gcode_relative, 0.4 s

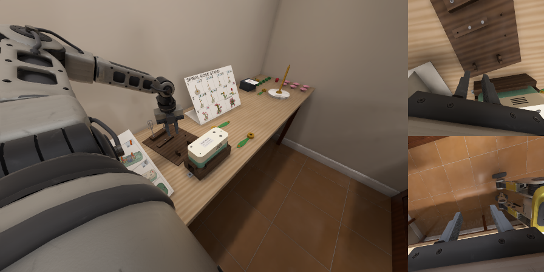R 328 -201 345, 0 0 -100, -100 0 0, 60. L 334 497 145, 0 -1 -100, 92 -40 0, 26. Base. Head 45 42. Camera 99 59 550, 52 53 -67, 71 -71 0

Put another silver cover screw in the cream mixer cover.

T2 G91 G1 X0.5 Y64.5 Z-25.6 A0.2 B0.1 C39.7 S25.8
